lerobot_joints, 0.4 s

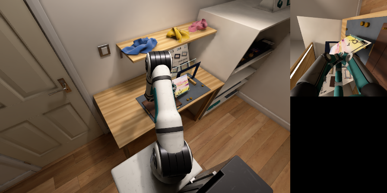R joints 25 56 108 -113 71 36, 491 -441 169, 4 -98 -21, 76 16 -62, 2, tips 0 -7 146, 9 -3 147, 6 8 146, -6 8 146, -8 -2 148. Torso joints 769. Base. Head -32 50. Camera 8 144 911, 54 -34 -77, -53 -85 0
{"j1.pos": 24.9, "j2.pos": 56.1, "j3.pos": 108.0, "j4.pos": -113.1, "j5.pos": 71.2, "j6.pos": 35.6, "grip.pos": 1, "thumb_x.pos": 0.0, "thumb_y.pos": -6.5, "thumb_z.pos": 145.6, "index_x.pos": 8.6, "index_y.pos": -2.5, "index_z.pos": 147.2, "middle_x.pos": 5.7, "middle_y.pos": 8.1, "middle_z.pos": 145.6, "ring_x.pos": -5.7, "ring_y.pos": 8.2, "ring_z.pos": 145.6, "little_x.pos": -8.5, "little_y.pos": -2.4, "little_z.pos": 147.6, "t1.pos": 768.8, "forward.pos": 0.0, "left.pos": 0.0, "turn_left.pos": 0.0, "pan.pos": -32.0, "tilt.pos": 50.1}

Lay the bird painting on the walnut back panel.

{"j1.pos": 14.4, "j2.pos": 52.5, "j3.pos": 113.7, "j4.pos": -101.0, "j5.pos": 70.9, "j6.pos": 12.3, "grip.pos": 13, "thumb_x.pos": 0.0, "thumb_y.pos": 15.0, "thumb_z.pos": 130.2, "index_x.pos": -22.5, "index_y.pos": 7.6, "index_z.pos": 119.6, "middle_x.pos": -12.2, "middle_y.pos": -17.0, "middle_z.pos": 121.5, "ring_x.pos": 12.2, "ring_y.pos": -17.0, "ring_z.pos": 121.5, "little_x.pos": 23.6, "little_y.pos": 7.6, "little_z.pos": 119.5, "t1.pos": 768.8, "forward.pos": 0.0, "left.pos": 0.0, "turn_left.pos": 0.0, "pan.pos": -31.9, "tilt.pos": 50.1}
